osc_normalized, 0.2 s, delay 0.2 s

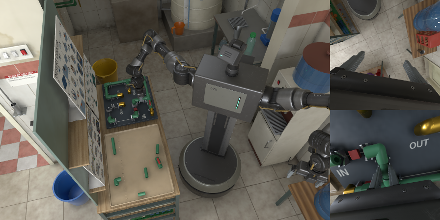R 23 -594 52, 0 0 -100, -82 -58 0, 19. L 419 446 399, 0 0 -100, 0 100 0, 110. Camera 1038 70 1549, -53 -25 -81, -38 92 -3

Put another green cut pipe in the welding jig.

[0.000, 0.000, 0.000, 0.000, 0.000, 0.000, 0.39, 0.000, 0.000, 0.000, 0.000, 0.000, 0.000, -1.00]
